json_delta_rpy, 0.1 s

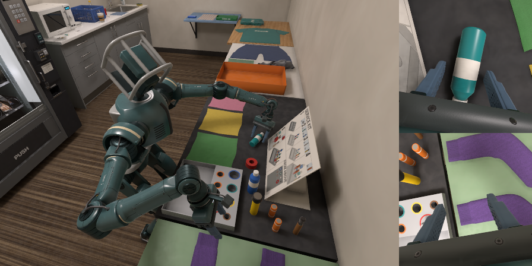R 474 -428 225, 43 2 -90, 1 -100 -1, 68. L 593 245 23, -20 -39 -90, -89 46 0, 63. Base. Camera 505 -765 863, -20 74 -64, 97 24 -2

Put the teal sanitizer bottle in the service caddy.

{"left": {"position": {"x": 0.1, "y": 0.0, "z": -1.1}}}
